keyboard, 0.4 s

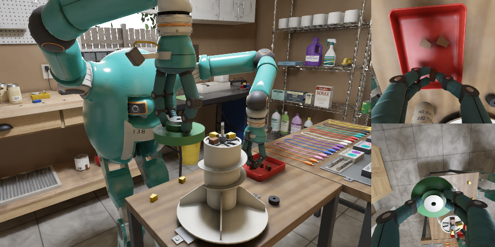R -19 125 432, 0 100 1, -56 -1 83, 39, tips 0 -29 145, 12 27 146, -12 29 146. L 241 413 835, 0 100 1, 50 1 -87, 10, tips 0 14 145, 12 -13 147, -12 -13 146. Base. Camera 459, -1 29 96, 100 3 0

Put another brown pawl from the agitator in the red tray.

R> x15 L> f15 z2 thumb 0 13 4 index 0 -11 4 middle 0 -9 3
